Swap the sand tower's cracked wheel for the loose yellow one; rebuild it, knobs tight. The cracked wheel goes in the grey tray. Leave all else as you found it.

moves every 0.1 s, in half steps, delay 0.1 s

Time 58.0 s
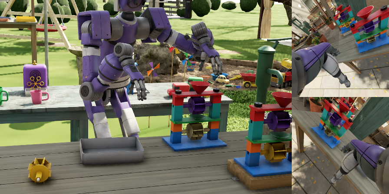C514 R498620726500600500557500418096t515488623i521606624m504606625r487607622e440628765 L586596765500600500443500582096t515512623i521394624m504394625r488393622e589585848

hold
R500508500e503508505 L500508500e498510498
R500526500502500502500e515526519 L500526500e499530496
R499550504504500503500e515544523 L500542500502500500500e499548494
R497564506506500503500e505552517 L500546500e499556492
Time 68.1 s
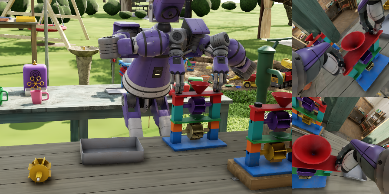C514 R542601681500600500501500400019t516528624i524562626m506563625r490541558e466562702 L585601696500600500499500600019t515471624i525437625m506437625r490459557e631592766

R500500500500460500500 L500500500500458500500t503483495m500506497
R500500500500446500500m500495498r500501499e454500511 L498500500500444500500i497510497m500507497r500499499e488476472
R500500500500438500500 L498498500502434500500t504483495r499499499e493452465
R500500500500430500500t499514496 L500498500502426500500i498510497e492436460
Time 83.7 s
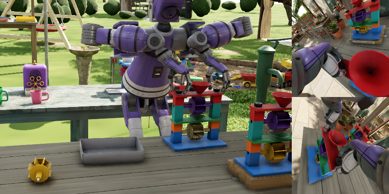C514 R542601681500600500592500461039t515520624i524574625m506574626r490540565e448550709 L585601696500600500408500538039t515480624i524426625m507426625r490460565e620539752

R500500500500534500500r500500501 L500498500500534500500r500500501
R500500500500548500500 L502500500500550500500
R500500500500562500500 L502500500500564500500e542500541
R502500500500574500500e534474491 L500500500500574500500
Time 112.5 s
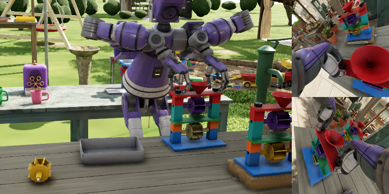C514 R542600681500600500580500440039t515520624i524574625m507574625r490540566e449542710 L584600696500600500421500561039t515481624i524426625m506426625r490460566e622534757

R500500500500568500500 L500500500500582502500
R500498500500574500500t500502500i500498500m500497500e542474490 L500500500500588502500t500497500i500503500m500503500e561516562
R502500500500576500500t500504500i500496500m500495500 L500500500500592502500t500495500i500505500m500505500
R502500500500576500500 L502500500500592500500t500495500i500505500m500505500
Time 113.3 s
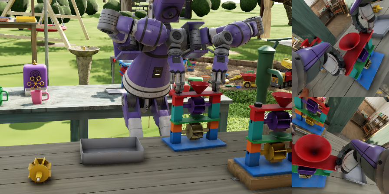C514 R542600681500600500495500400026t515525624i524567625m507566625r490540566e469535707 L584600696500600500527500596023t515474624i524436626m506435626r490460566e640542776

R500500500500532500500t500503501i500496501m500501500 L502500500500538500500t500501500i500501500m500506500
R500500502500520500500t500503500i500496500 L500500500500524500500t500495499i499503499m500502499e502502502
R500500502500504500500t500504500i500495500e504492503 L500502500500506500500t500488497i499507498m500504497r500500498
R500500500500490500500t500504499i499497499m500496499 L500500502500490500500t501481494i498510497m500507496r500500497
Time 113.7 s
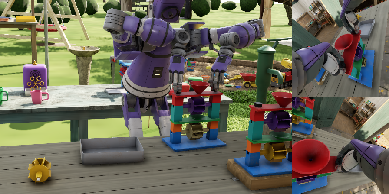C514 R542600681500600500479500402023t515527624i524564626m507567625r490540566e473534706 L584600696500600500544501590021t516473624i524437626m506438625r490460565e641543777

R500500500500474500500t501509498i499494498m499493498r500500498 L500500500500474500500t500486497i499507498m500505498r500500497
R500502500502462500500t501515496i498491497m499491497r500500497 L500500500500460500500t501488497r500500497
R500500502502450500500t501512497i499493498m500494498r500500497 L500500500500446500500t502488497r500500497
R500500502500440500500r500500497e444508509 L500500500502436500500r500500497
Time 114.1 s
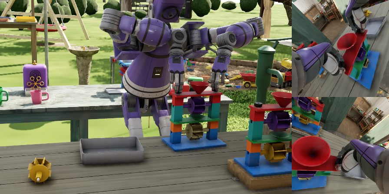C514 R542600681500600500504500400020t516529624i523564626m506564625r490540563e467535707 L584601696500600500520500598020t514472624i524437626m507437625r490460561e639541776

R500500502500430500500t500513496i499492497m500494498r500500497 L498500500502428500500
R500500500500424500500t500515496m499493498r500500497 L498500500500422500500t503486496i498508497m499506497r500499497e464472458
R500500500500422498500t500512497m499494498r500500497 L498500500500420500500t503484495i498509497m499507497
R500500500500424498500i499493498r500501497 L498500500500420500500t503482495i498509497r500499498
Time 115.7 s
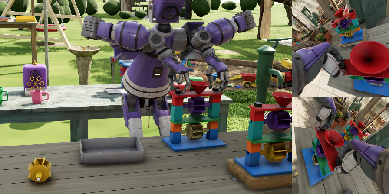C514 R542600681500600500580500440038t515520625i523573625m506574625r490540563e449542711 L584600696500600500433500574039t515480624i524426625m506426625r490460563e625533760

R500500500500568500500e533474495 L500500500500572500500e549514548
R502500500500574500500t500505500i500497500m500497500 L500500500500576500500t500496500i500503500m500503500r500500501
R500500500500578500500t500507500i500495500m500495500 L502500502500580500500t500495500i500505500m500505500r500500501
R502500500500576500500i500495500m500495500e563478488 L502500500500578502500t500495500i500505500m500505500e539522547
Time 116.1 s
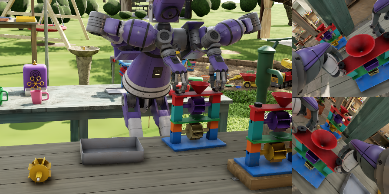C514 R542600681500600500540500408032t516524625i523571625m506571625r490540566e457537709 L584600696501600500481500598034t515478624i524429625m506429625r490460566e635537770

R502500500500570500500t499505500i500495500m500495500 L500500500500574502500t500496500i500505500m500505500
R500500500500566500500t499505500i500495500m500495500 L500500500500570500500t500496500i500505500m500505500
R500502500502556500500t500505500i500495500m500495500e556486495 L502502500500558500500t500496500i500505500m500505500
R500502500500546500500t501500500i500495500m500495500 L502500498500548500500t500496500i500505500m500505500
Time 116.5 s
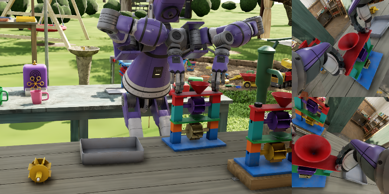C514 R542600681501600500495500400022t514528625i524565626m507566626r490540566e469534707 L584600696500600500529500596023t515473624i524435626m506435625r490460566e640541776

R500500500500534502500t501506498i500498499m500498499 L500500498500534500500t500501500i500506500m501500500
R500502500500520502500t502514496i499496498m499495497r500501498 L500500500500520500500t499498499i500501499m500501499
R500502502500504500500t503521493i499493497m499492496r500500497 L500500500500504500500t499491497i499503498m500504498r500500499
R500500500500490500500i499492498r500500497 L502500500500490500500t500484496i499505498m499507498r500500497e498488502
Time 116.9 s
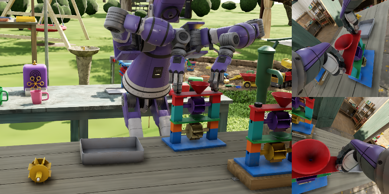C514 R542600681500600499479499402020t514530624i524564625m506565625r490540564e474533707 L584600696500600500544500590021t516473624i524437625m506436625r490460566e641543777

R500500500500474500500m500491497r500500497 L500500500500474500500t500488497m500506498
R500500498500460500500r500500497 L500500500500460500500t500487497i499506499m500507498r500500497
R500500500502448500500t501518495r500500497 L500500500500448500500m500507497r500500497
R500500500500440500500i498491497r500500497e440510509 L500500500500436500500r500500497
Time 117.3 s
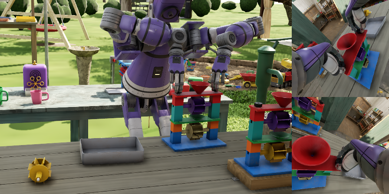C514 R542600681500600500504500400019t516531624i524564625m506565625r490540560e467535707 L584600696500600500520500598020t515471624i524437625m506436625r490460562e639540776

R500500500500432500500 L500500500500428500500r500500497
R500500500500426500500t500518494r500501498 L500500500500422500500e462472458
R500500500500424498500 L500500500500420500500t502485496i498507498m500508497r500499497
R500500500500424498500 L500500500500418500500
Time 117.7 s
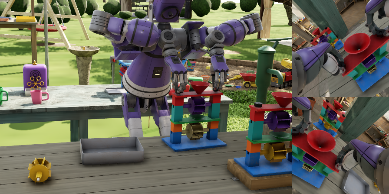C514 R542600681500600500553500415019t516531624i523564625m506565625r490541558e454538709 L584600696500600500466500594020t515471624i524437625m506436625r490460559e633535768

R500500500500430500500t500518494r500501499e464518511 L498500500500424500500t502484496m499509497e451480450
R500500500500432500500 L498500500500430500500t503482494i499508497m499510496r500499499
R500500500500444500500 L500500500502442500500
R500500500500454500500t500514496i499494498m500493497r500501499 L500500500502452500500t502487496i499506498m500507497
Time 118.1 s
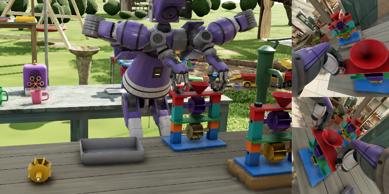C514 R542600681500600500585500448019t515530624i523564625m506565625r490542557e449542711 L584600696500600500426500567019t515471624i524438625m506436625r490458557e623532759

R500500500500466500500t500505499i500498499m500498499r499500500 L498500500500464500500t500496499i499502499m500502499
R500500500500478500500t500499500i500501500m500501500r500499500 L498500500500478500500t500501500i500499500m500499500r500501501e480492487
Rt500499500i500501500m500501500r500499501 L500500502500490500500t500501500i500499500m500499500
R500500500500496500500t500499500i500502500m500502500 Lt501502500i500498500m500499500
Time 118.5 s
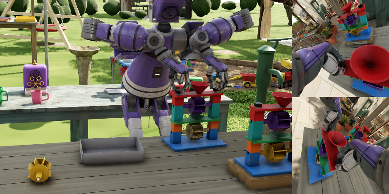C514 R542600681500600500593500463023t515528625i523566625m506566625r490542557e448545710 L584600696500600500415500553023t514473624i524436625m506434625r490459557e619531755

Rt500498500i500502500m500502500 Lt501502500i499498500m500498500
R500500500t500494500i500506500m500505500r500500501 L500500500t500505500i499493500m500495500r500500501
Rt500491499i500507500m500506500r500499505 Lt500507500i500490500m500492500r500501504
R500500500500504500500t500494500r500499506 L500500500500504500500m500494500r500501506
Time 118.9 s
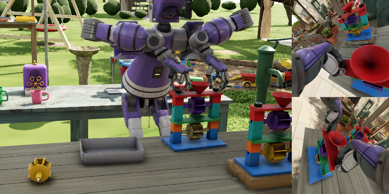C514 R542600681500600500593500464033t515523625i523571625m506571625r490541559e448545710 L584600696500600500415500553033t515477624i523429625m506429626r490459559e619531755

R500500500500510500500t500497500r500499506 L500500500500510500500i500497500r500501506
R500500500500522500500r500500504e501482504 L500500500500522500500r500500504
R500500500500534502500 L500500500500534500500i500501500
R500498502500546502500 L500500500500548500500r500499501
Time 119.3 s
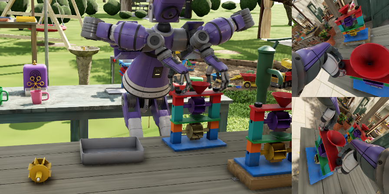C514 R542600681500600500587500451039t515520625i523574625m506574625r490540565e449542711 L584600696500600500423500564040t515480624i523426625m506426626r490460565e622532758

R500500502500556500500r500500501 L500500500500560500500
R502500500500566500500 L500500500500568500500r500500501e547512546
R502498498500572500500t500501500m500499500 L502500500500574502500m500501500
R502500500500576500500t500506500i500496500m500495500 L502500500500578502500t500496500i500505500m500505500
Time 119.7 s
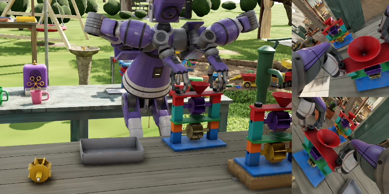C514 R542600681500600500557500418039t515520625i523574625m506573625r490540566e454538710 L584600696500600500461500592039t515481624i523426625m506426626r490460566e631534767

R500500500500578500500e560474489 L502500500500580500500e543524549
R500500500500576500500t500505500m500495500 L500500500500578500500t500496500i500505500m500505500
R500500500500570500500t500505500i500496500m500495500 L500500500500572500500t500497500i500505500m500505500
R502502500500560500500t500504500m500495500 L500500500500562500500t500497500i500505500m500505500
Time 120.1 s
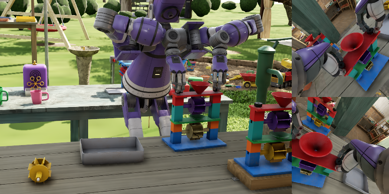C514 R542600681500600500507500400026t515527625i523569625m506567625r490540566e466534708 L584600696500600500515500599029t515476624i523432625m506432626r490460566e639539775

R502500500500550500500t500505500i500496500m500495500e551486496 L500500498500552500500t500497500i500505500m500506500e512512514
R500500500500538500500t500499500i500496501m500495500 L500500498500540502500t500496500i500505500m500506500
R500500500500526500500t501500500m500500499 L500500500500528500500t500499500i500505500m500501499
R500502500500510502500i500495500m500500499 L500500502500512500500i500501500m500501499
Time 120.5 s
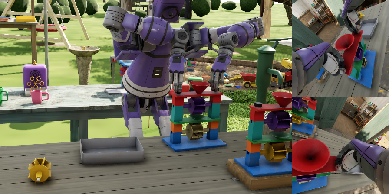C514 R542600681501600500479500402023t514527625i524565626m506564626r490540566e474532707 L584600696500600500543500590022t515474624i524437626m506437626r490460566e640542777

R500500502500496502500t501506499i500497499m500496499 L500500502500496500500t500492498i499504498m500504498r500500498
R500500502500480500500t502513497i499495498m500492498r500500498 L502500502500478500500t501485496i499506497m500508497r500500497
R500500500500466500500t502516496i499493498m500491498r500500497 L500500500500466500500t501487497i499506498r500500497
R500500500500452500500i499493498r500500497 L500500500500452500500r500500497e487476492
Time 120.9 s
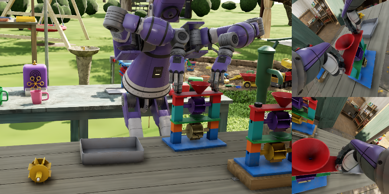C514 R542600681500600500490500401020t515529625i524564626m506562626r490541564e471533707 L584600696500600500533500595020t515473624i524437625m506438625r490460563e640541777

R500500500500442500500m500493497r500500497 L500500500500440500500r500500497
R500500500500434498500t500515496i499492498r500500497e438512510 L500500500500432500500t502487497i499507498r500500497
R500500500500428498500r500500497 L498500500500426500500m500508497r500500497
R502500502500424500500r500500497 L498500500500420500500t503484496i499508498r500499497
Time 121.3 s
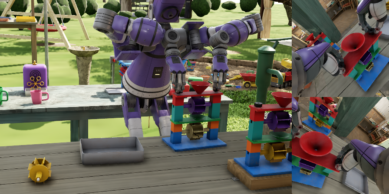C514 R542600681500600500535500406019t515529625i524564626m507562625r490541560e459535709 L584600696500600500487500599020t514473624i524438625m506438625r490460560e635536772

R500500502500422500500t500516495m499492497r500501497 L498500500500418500500t503482495m500509496e451474448
R500500500500424500500t501517495i499491497r500501497 L498500500500422500500r500499498
R500500500500430500500m499491496 L498500500500428498500t504483496m500509497
R500500500500438500500t500508498i499496499m500496499r500499500e483514503 L498500500502436500500t502492499i499504499m500504499
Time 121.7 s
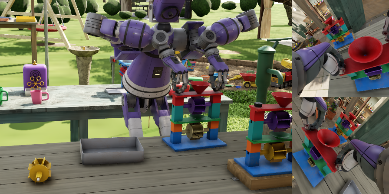C514 R542600681500600500577500437019t515529624i524564626m506562625r490542557e450541711 L585600696500600499437500578019t514473624i524438625m506438625r490459557e626532762

R500500500500448500500t500499500i500501500m501500500r500499502 L498500500502446500500t500501500i499500500m499500500r500500501
R500500500500460500500t500499500i500501500m501501500 L498500502502458500500i500499500m500499500e466492472
R500500502500474500500t500499500i500502500m500502500 L498502502500472500500t501501500i500498500m500499500
Rt500498500i500502500m500503500 L498502502500488500500t501502500i500498500m500498500
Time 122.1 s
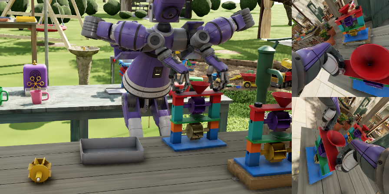C514 R542600681500600500592500462023t515527625i524566626m506564626r490541559e448543710 L584600696500600500416500555024t513474624i524436626m506435626r490459558e620531756

R500500502500504500500t500497500i500503500m500504500 L498500502500504500500t501503500i500497500m500498499
R500500500500520500500t500492500i500508500m500510500r500500503 L500500500502520500500t501507500i500491500m500490499r500501503
R500500500500534500500t500494500r500500505 L500500500500536500500t501505500m500490499r500501505
R500500500500546500500i500504500m500505500r500500505 L500500500500550500500i500494500m500494500r500501506
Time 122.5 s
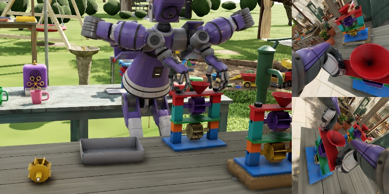C514 R542600681500600500587500451037t515521625i524573626m506573626r490540561e449542711 L584600696500600500423500564037t515480624i524429626m506427625r490460561e622531758

R500500500500558500500r500500504 L500500500500560500500r500500505e541506539
R500500500500568500500e529468498 L502500500500568500500m500501500
R502498500500574500500t501503500i500498500m500498500r500500502 L502500500500576500500t500498500i500501500r500500502
R502498500500576500500t501507500i500494500m500494500 L502498500500578500500t500495500i500506500m500505500
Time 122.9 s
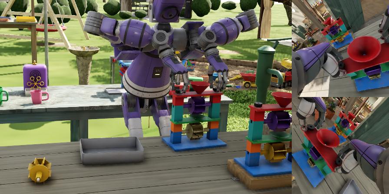C514 R542600681500600500558500418038t515520625i524573626m506574626r490540566e454536710 L584600696500600500461500592039t515480624i524427626m506426625r490460566e631534767

R502500500500578500500i500493500 L500500500500580500500e543526547
R500500498500574500500t500506500i500493500m500494500 L500500500500576502500t500496500i500506500m500505500
R500500500500572500500t500505500i500493500m500494500 L500500500500574502500t500496500i500506500m500505500e527518535
R502500500500562500500t500500499i500493500m500494500 L502500500500562500500i500506500m500505500
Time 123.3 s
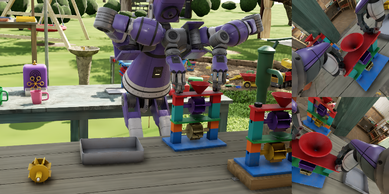C514 R542600681500600500508500400024t514527625i524565626m506566626r490540566e466533708 L584600696500600500514500599027t515475624i524434626m506432625r490460566e638539775

R502502500500552500500i500498499m500494499e555486496 L500500498498554500500t500496500i500506500m500505500
R500502500502538500500t501505499i499496499m500497499 L500500498500540500500t500499500i500506500m500505500
R498500502502526502500t501514497i499494498m500495497r500500498 L500500500500526500500t500501500i500507500m500505500
R500500502500510502500t502519495i498491497m500493496r500500497 Li499502499m500505500
